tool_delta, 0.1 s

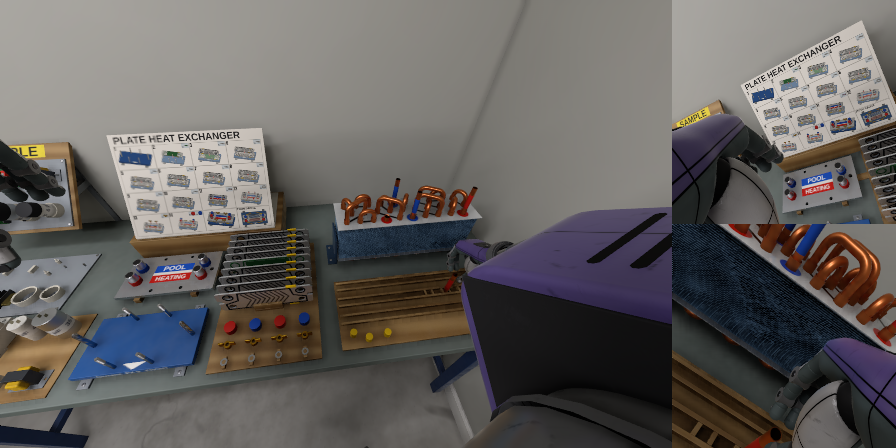R 314 509 346, 0 100 0, -12 0 99, 19, tips 15 30 124, 24 64 125, 6 64 125, -10 40 66. L -322 165 179, 0 100 0, 45 0 -89, 96, tips 15 12 123, 21 -106 124, 4 -106 125, -13 -107 122. Base. Head -27 44. Camera 609, 0 70 72, 100 0 0

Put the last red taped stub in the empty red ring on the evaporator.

R499501521500501499492t500504500i500495500m500495500r500500500 L500500500 B500500500
